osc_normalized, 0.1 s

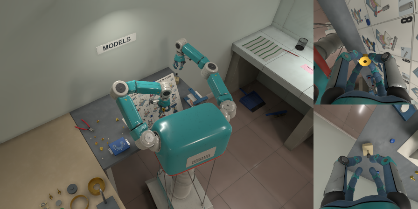R 629 -242 162, -2 0 -100, 0 100 0, 29, tips 0 -21 123, 21 0 123, 0 21 123, -20 0 123. L 306 40 147, 8 -1 -100, 81 59 6, 22, tips 0 17 122, 19 0 123, 0 -19 122, -17 0 123. Base. Camera -651 539 1474, 58 -27 -77, -41 -91 2

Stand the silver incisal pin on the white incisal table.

[-0.002, -0.001, 0.002, 0.000, 0.000, 0.000, 0.55, 0.000, 0.000, 0.000, 0.000, 0.000, 0.000, 0.000, 0.000, 0.000, 0.000, 0.000, 0.000, 0.000, 0.000, 0.000, 0.000, 0.000, 0.000, 0.89, 0.000, 0.000, 0.000, -0.003, 0.006, -0.003, 0.000, 0.000, 0.000, 0.000, 0.000, 0.000, 0.004, -0.007, 0.028]
